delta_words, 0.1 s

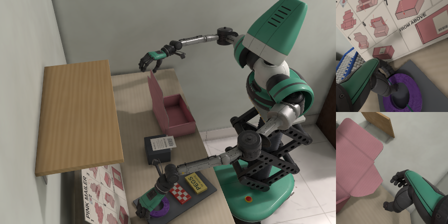R -107 1086 1524, -51 77 -39, -60 -64 -48, 61, tips 14 9 124, 21 85 125, 4 85 125, -13 85 121, -27 87 110. L -80 1262 775, 0 100 0, 86 0 51, 34, tips 15 -26 125, 21 -74 126, 4 -75 125, -13 -59 122, -27 -68 110. Base. Camera 1285, 0 67 74, 100 0 0

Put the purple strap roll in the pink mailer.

R right 0 open 1t500500500i500500500m500500500r500500500l500500500 L down 2 close 5t500494500i500500500m500500500r500506500l500506500 B500500500
